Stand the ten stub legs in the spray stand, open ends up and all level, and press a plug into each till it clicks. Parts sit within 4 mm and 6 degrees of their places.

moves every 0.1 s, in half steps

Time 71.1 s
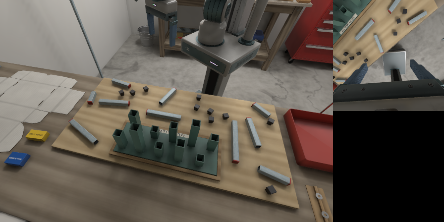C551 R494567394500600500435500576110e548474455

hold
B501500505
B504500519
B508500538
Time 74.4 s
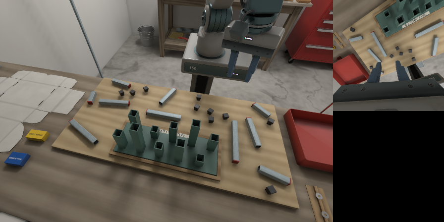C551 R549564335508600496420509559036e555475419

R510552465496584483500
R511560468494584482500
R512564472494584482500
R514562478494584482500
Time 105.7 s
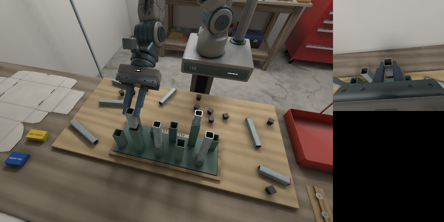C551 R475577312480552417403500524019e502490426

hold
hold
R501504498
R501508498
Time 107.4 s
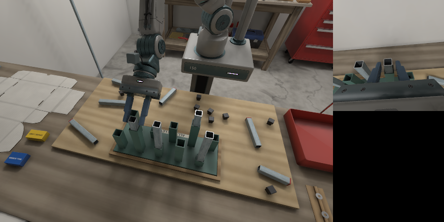C551 R475586312479551417403500524036e498494422

hold
R501498503
R505490515
R507480529
R502474538504496502500
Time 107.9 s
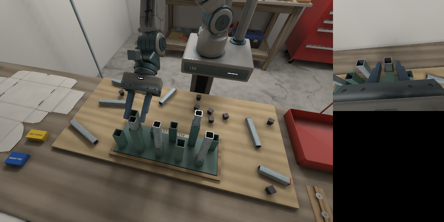C551 R476584314479551417403500524036e500492425

R492476536512492503500
R465482526529482508500
R440492518546470515500
R417518517559462520500
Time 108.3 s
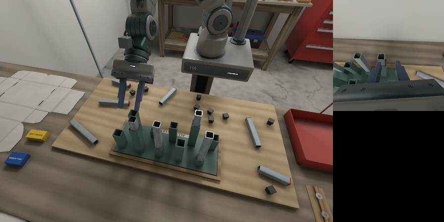C551 R472580320484562423401492514036e497492434

R408546518564458523500
R409570516567458522500
R408582518569458522500
R410586518568458524500
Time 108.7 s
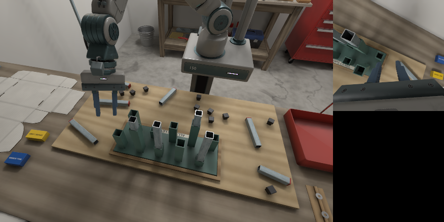C551 R450593324490591460407478472036e484507424

R411586517568458524500
R411586517568458524500
R411584517566458523500
R416578514562460522500
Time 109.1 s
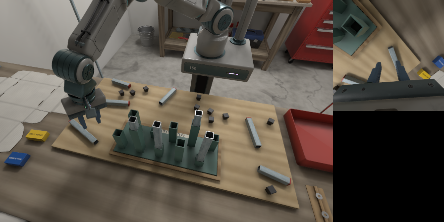C551 R431611327480598502425486436036e480526401

R425568512554464521500
R449548507539476516500
R472524504522486509500
R490508502
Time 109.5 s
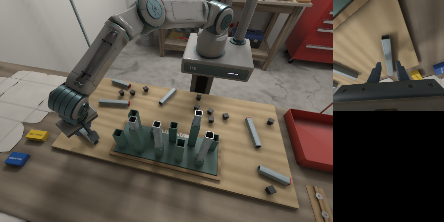C551 R419621329468591525439500421036e483544387

R497502501503498503500
hold
R501500498500500500500
hold
